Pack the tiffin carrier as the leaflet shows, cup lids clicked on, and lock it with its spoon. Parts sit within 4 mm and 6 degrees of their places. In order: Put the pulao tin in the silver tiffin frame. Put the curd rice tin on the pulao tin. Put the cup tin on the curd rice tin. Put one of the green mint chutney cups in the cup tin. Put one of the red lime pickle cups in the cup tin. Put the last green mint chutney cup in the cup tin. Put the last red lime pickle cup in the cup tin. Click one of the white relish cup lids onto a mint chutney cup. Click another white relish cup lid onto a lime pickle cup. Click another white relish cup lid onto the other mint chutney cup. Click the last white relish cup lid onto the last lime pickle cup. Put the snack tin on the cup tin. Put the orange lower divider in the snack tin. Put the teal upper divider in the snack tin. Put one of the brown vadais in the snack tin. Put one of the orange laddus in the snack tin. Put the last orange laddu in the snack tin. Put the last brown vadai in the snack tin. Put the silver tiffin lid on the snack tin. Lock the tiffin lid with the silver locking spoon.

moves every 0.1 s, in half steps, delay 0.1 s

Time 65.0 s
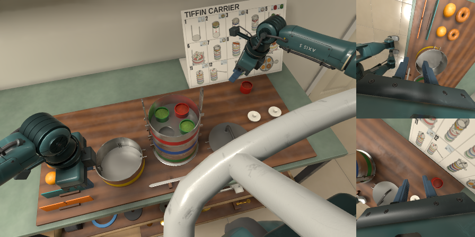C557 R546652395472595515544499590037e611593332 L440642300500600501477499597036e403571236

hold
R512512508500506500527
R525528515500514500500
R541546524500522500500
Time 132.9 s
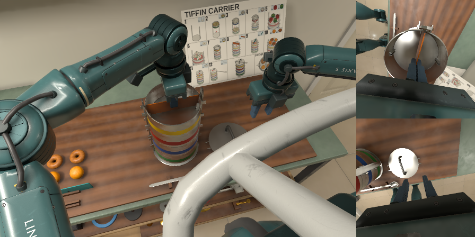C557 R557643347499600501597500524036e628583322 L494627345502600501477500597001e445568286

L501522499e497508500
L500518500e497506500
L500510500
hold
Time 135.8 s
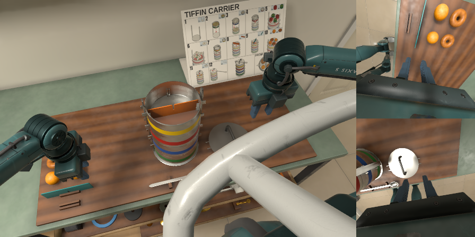C557 R557643347499600501597500524036e628583322 L426660308501600500476500597026e401585239

L447548484
L463534487
L474522493
L486512495
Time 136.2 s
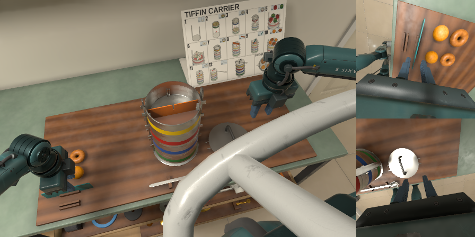C557 R557643347499600501597500524036e628583322 L416670304500600500477500597026e400589236

L496504499
hold
hold
hold
L500516500
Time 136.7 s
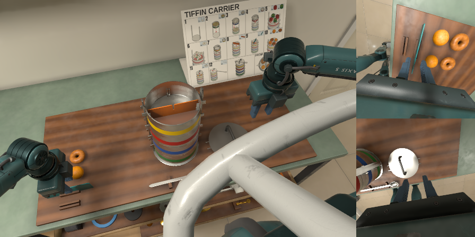C557 R557643347499600501597500524036e628583322 L415671304499600500476500597026e400589235

L499534499500500500494
L499540499e502506510
L499532499500500500479
L500518500
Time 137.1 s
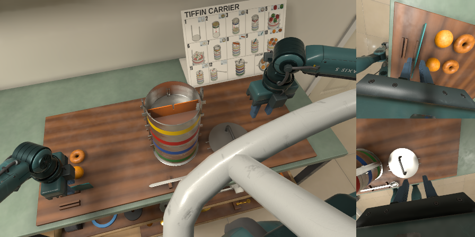C557 R557643347499600501597500524036e628583322 L415677304499600500477500597016e400591237

hold
hold
L500498500
L500484500
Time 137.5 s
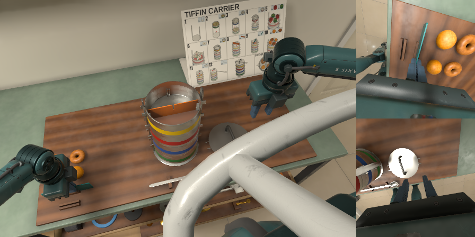C557 R557643347499600501597500524036e628583322 L415679304499600500477500597001e400591238

L501468501
L507452504500504500500
L519442509500512500500
L539426517500522500500
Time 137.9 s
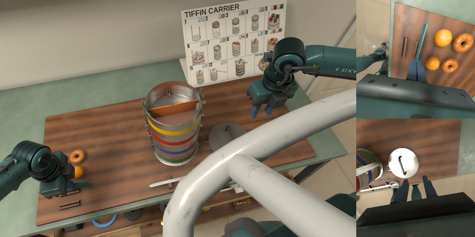C557 R557643347499600501597500524036e628583322 L416671304499600500479500598001e400588236

L558414526500532500500e509462522
L569410531500540500500
L576410535499544501500
L578412537499546501500
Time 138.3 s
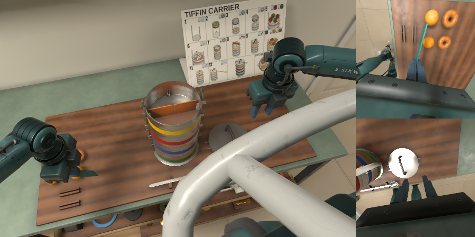C557 R558643347499600501597500524036e628583322 L428653310499600501504499600001e403580243

L579414538499546499500
L579414538499546499500e535456554
L579414538500546500500e540452554
L581412539500548500500e545456555
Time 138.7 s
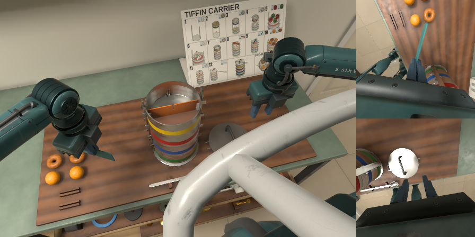C557 R557643347499600501597500524036e628583322 L446634318499600500538500593001e410571255

L579414538499546499500e549462553
L579416538501546499500e554464553
L581418539501548499500e560464553
L585426540500548500500e569468555
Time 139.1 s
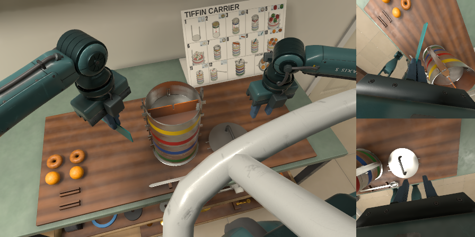C557 R557643347499600501597500524036e628583322 L463615326500600500567500574001e422563266

L589440542500548500500e574476558
L591478540500548500500e570496557
L586512539500546500500e566508553
L573536532501538499500e553518543
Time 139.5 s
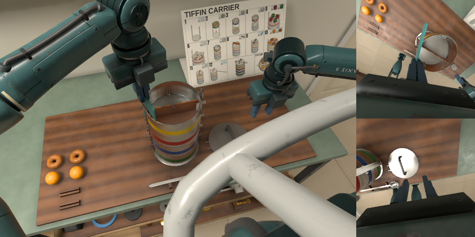C557 R558643347499600501597500524036e628583322 L482606335499600500589501545001e437561279

L560542526501532499500
L540536518500522500500
L526524510500514500500
L512512505
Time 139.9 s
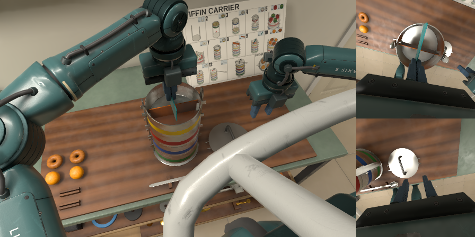C557 R557643347499600501597500524036e628583322 L494614340499600499597501525001e444565285

L504504501501502499500
L500500500
hold
hold
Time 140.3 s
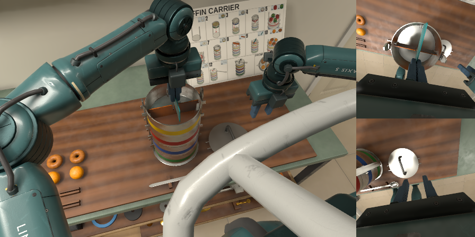C557 R557643347499600501597500524036e628583322 L495615341500600500597500523001e444566285

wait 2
L499510499
L497522497
L499526499
L500522500
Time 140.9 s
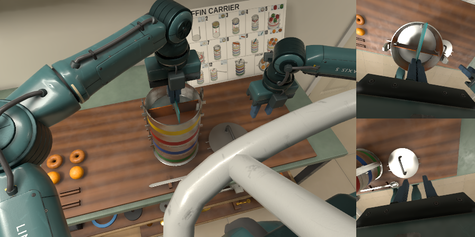C557 R557643347499600501597500524036e628583322 L494618340500600500597500523001e443567285

L500518500
L500514500
L500508500
hold
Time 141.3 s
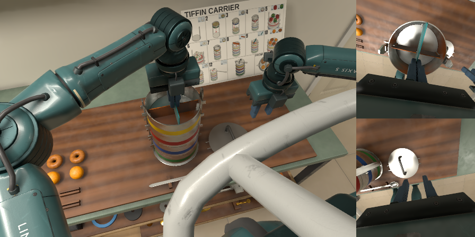C557 R557643347499600501597500524036e628583322 L494621340500600500597500523001e443569286

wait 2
L500502500
L500506500
L500510500
L500510500e501500501
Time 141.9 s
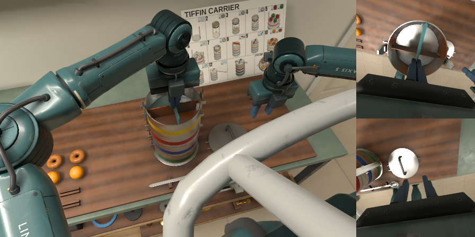C557 R557643347499600501597500524036e628583322 L494622340500600500597500523001e443569286

L500510500e501500501
L500508500e501500501
hold
hold
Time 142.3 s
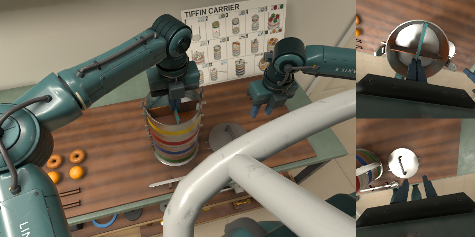C557 R557643347499600501597500524036e628583322 L494624340500600500597500523001e443569286

hold
L500508500
L500516500
L500522500
L500524500
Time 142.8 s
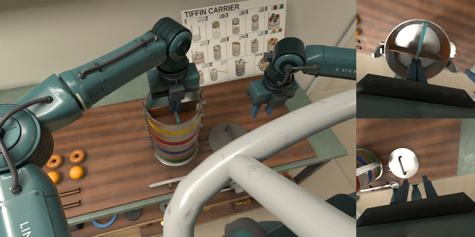C557 R557643347499600501597500524036e628583322 L494626340500600500597500523001e442571286

L500524500
L500522500
hold
L500506500
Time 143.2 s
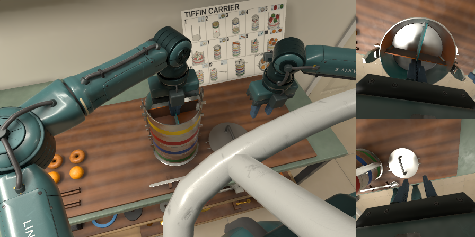C557 R557643347499600501597500524036e628583322 L494631340500600500597500524001e442573286

hold
hold
L500500500
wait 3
L500500500500500500513
hold
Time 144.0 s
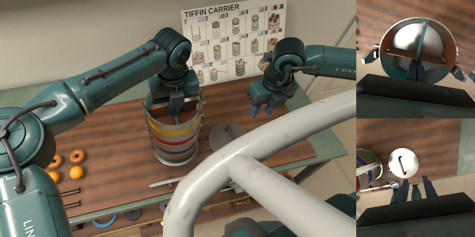C557 R557643347499600501597500524036e628583322 L494631340500600500597500523001e442573286

hold
hold
L500492500
L499474499
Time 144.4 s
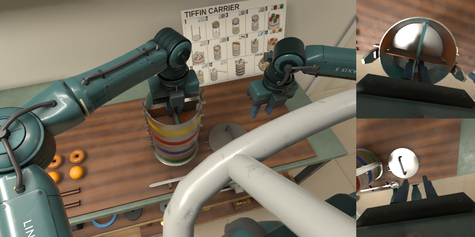C557 R557643347499600501597500524036e628583322 L494631340500600500597500523014e442573286

L490458493500498500500
L471448479500492500500
L448450462500488500500e452470461
L424466452500482500500e433476446
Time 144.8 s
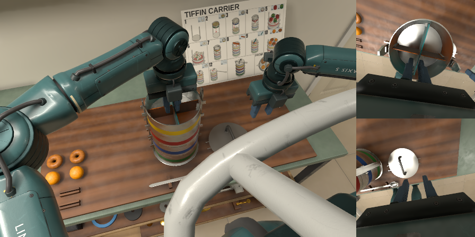C557 R558643348499600501597500524036e628583322 L490621337500600500596500527014e436568281

L407486450500480500540e424490438
L399502453500478500540e422504434
L397518462497476500540e430516438
L401538477497476500540e443524447
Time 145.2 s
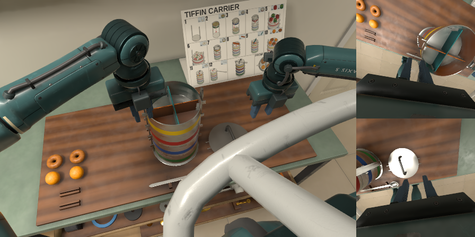C557 R557643347499600501597500524036e628583322 L470619327500600501591500542029e420568267

L405558491499476501538e453532457
L411570502500474500500e463536469
L417576510500474500500
L420580513500474500500
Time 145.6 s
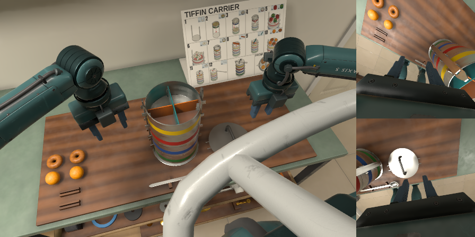C557 R557643347499600501597500524036e628583322 L450632325500600500582500558065e412575260

L421582514500476500500
L423580516501476501500
L424582517500474503500e493534496
L424580517500474500500e497532503
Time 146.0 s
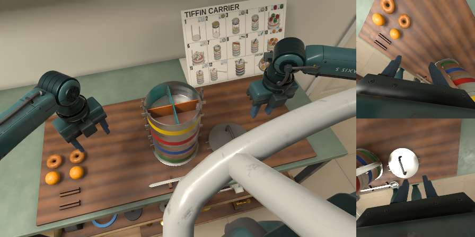C557 R557643347499600501597500524036e628583322 L433649328500600500569500572072e409584258

L426578516500476500500
L428578516501478501500
L435574514501480501500
L448560512500482500500
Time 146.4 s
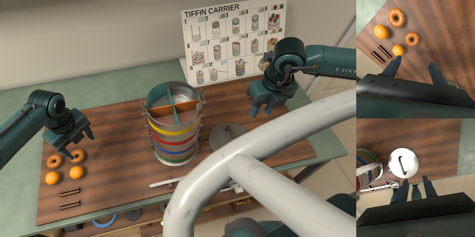C557 R557643347499600501597500524036e628583322 L417667332500600500555500583072e409593260

L461546507500486500500
L473532505501490501500
L482520502501494501500
L493510502
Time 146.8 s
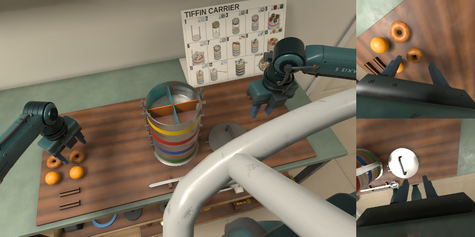C557 R557643347499600501597500524036e628583322 L410676333500600500547500588072e410597262

hold
hold
L500498500
hold
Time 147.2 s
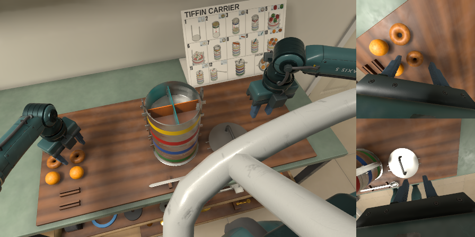C557 R557643347499600501597500524036e628583322 L409676333500600500547500588072e410598262

hold
L500516500
L499532499500500500492e504510504
L499536499e506512508
L500528500500500500480
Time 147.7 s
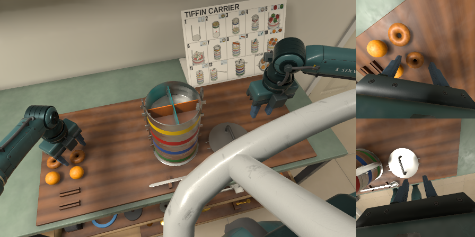C557 R557643347499600501597500524036e628584322 L409681333500600500547500588064e411599263

L501516499
hold
hold
L500498500
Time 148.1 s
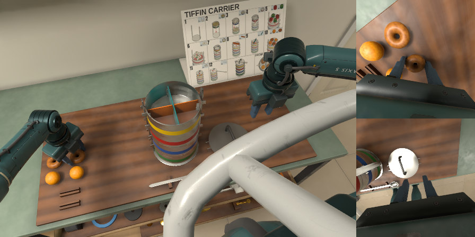C557 R557643347499600501597500524036e628583322 L409683333500600500547500588050e411601263

L503480503
L512456508
L532430516
L550416522500502500500
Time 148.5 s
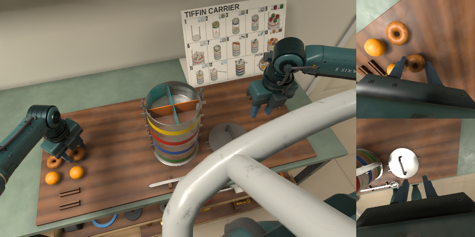C557 R557643347499600501597500524036e628583322 L412675335500600500547500588050e411597263

L568410527e515450522
L578412531
L583412533500502500500
L583414533
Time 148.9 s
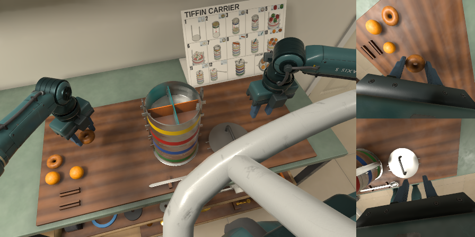C557 R558643347499600501597500524036e628584322 L428656341500600500548500588050e415587268

L586414533499502499500
L585416535e547458538
L585416535500502500500
L586416533
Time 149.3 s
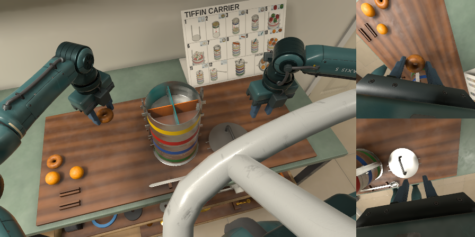C557 R557643348499600501597500524036e628583322 L446637349500600500549500587050e425578276

L589418533500502500500
L590422532500502500500
L596434523500504500500e572466534
L598448514e571470530
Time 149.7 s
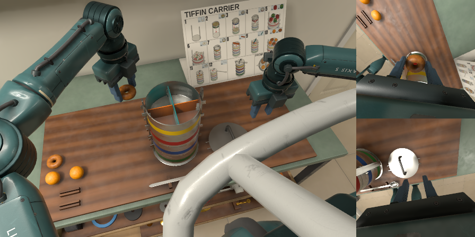C557 R557643348499600501597500524036e628583322 L466621355500600500551500586050e439571285

L586478498500502500500e544482514
L571502482
L547512475500502500500
L527510479
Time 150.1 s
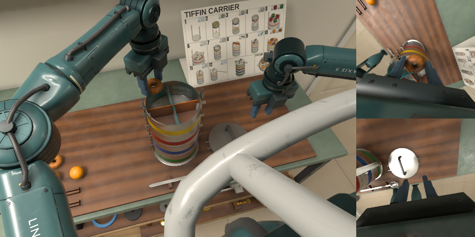C557 R557643347499600501597500524036e628583322 L482619352499600500552500585050e446569287

L512508487
hold
hold
hold
hold
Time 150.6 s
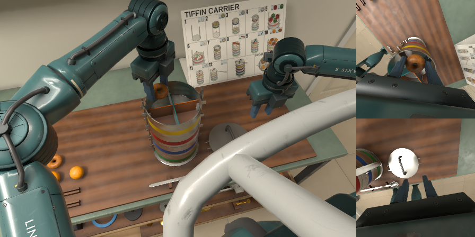C557 R557643347499600501597500524036e628583322 L483620351500600500552500585050e445569286

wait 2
L500514500
L501528499
L500536497499502499500
L500534500
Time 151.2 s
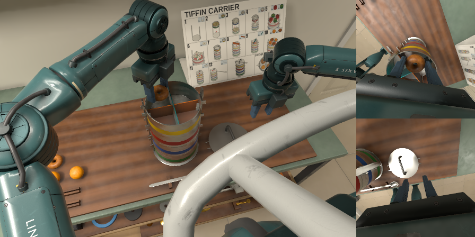C557 R557643347499600501597500524036e628583322 L483624351500600500552500585050e444571287

L500532500
L500530500
L500528500
L500522500
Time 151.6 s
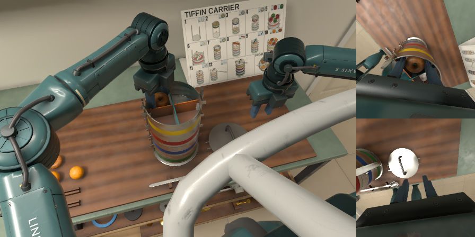C557 R557643347499600501597500524036e628583322 L483631351500600499553500585050e443575288

L500512500
L500504500e500494497
hold
hold
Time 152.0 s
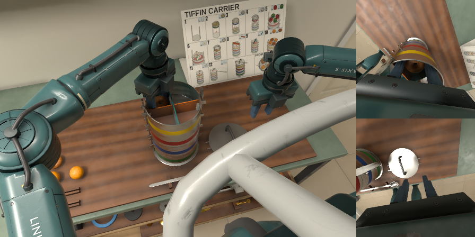C557 R557643347499600501597500524036e628583322 L483633351500600500553500585050e443575287

L500500500500500500505
hold
hold
hold
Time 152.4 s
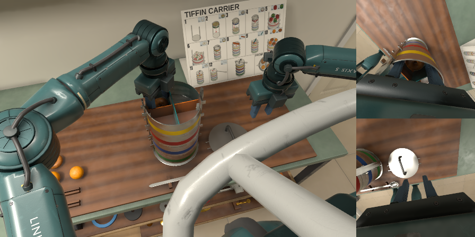C557 R557643347499600501597500524036e628583322 L483633351500600500553500585054e443575287

L500496500500500500490
L500480500
L500460500500500500496
L499446501
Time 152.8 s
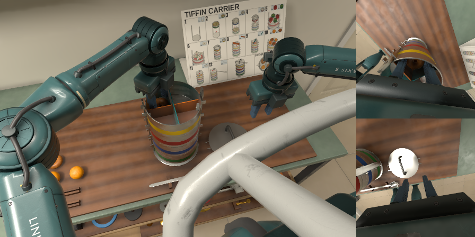C557 R557643347499600501597500524036e628583322 L483629351500600500553500585045e443573287

L496438502
L486430501
L474428498e499464486
L453450486500498500500
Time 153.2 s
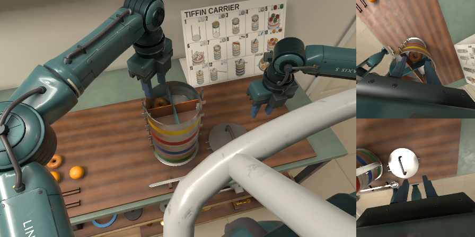C557 R557643348499600501597500524036e628583322 L480614351500600500553500585046e444567285

L433486476500498500516
L419528466500498500500
L414560461e422522455
L413576458500498500500
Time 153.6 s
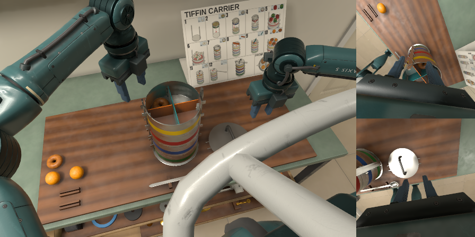C557 R557643347499600501597500524036e628583322 L464618344500600500551500586062e430568277

L418580459500498500500
L419584461
L419586461499496501500e447536454
L422584461e453532451
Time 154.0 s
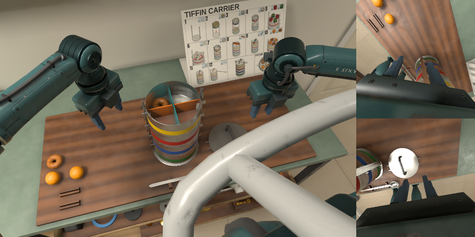C557 R557643347499600501597500524036e628583322 L446636335500600500550500587062e416576267

L423584459500498500500e457536452
L422584461500498500500e461540453
L421584462500498500500e466542455
L425580463500498500500e471538457
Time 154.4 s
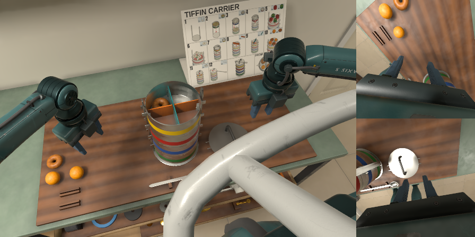C557 R557643347499600501597500524036e628583322 L429654327500600500548500587062e408585256

L428578463500498500500e477530460
L436568469500498500500
L448554474
L464536483
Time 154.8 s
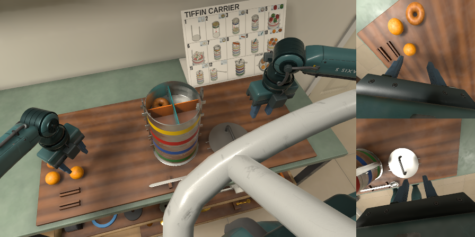C557 R557643347499600501597500524036e628583322 L416669320500600500547500588062e404591249

L475524488
L488512495
L496506499500498500500
L500500500
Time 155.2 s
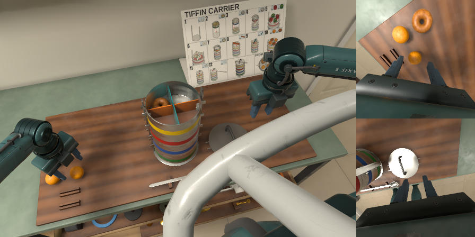C557 R557643347499600501597500524036e628583322 L412672318500600500547500588062e403593248

hold
hold
hold
L500514500
L500526500
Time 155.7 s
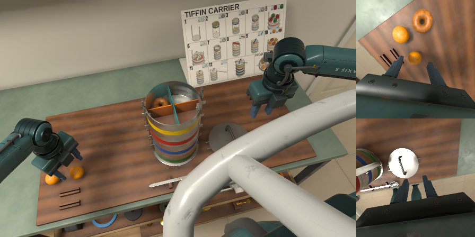C557 R557643347499600501597500524036e628583322 L412673318500600500547500588062e403593248

L501534499
L501536499500500500492
L500532500
L500522500500500500481
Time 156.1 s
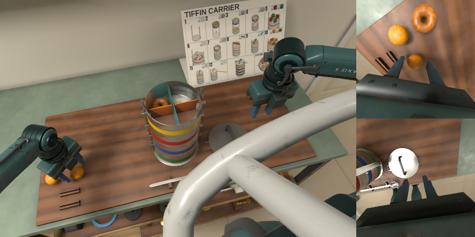C557 R557643347499600501597500524036e628583322 L413681318500600500547500588054e404596249

L500510500
hold
hold
L500498500
L504480501500498500497
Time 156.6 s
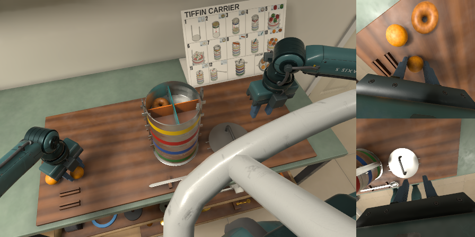C557 R557643347499600501597500524036e628583322 L413682318500600500547500588040e404597250

L511458502500494500500e497476497
L531434504500482500496e500464500
L551418506500468500508
L570410510500458500500
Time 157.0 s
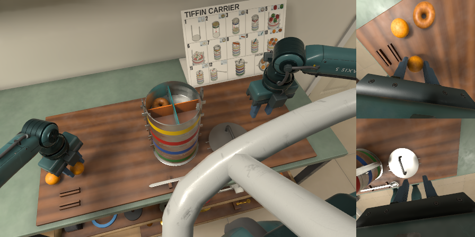C557 R557643347499600501597500524036e628583322 L419669319500600500535500594039e404591249

L580410511500454500500
L584414512497452500500
L587414512499448499500e521454530
L587416512500448500500e525450532
